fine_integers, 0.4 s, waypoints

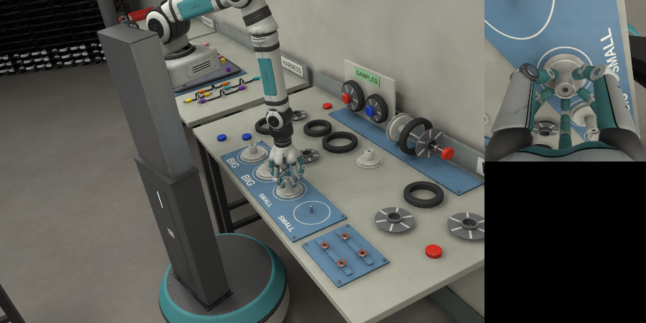R 172 -383 54, 0 0 -100, 13 99 0, 46, tips 0 -31 147, 30 -10 146, 18 25 146, -18 25 146, -29 -9 146. Base. Camera -636 -1384 957, 46 72 -53, 77 -61 -17
17201,-38301,5399,-2046,-31335,-18,4621,0,-3131,14652,2991,-974,14605,1837,2535,14610,-1787,2496,14603,-2931,-943,14632,0,0,0

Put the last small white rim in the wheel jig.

19511,-39007,9815,-3209,-31243,-24,4701,0,-3087,14648,2991,-974,14705,1804,2511,14660,-1836,2575,14605,-2922,-1005,14626,-8,1,1
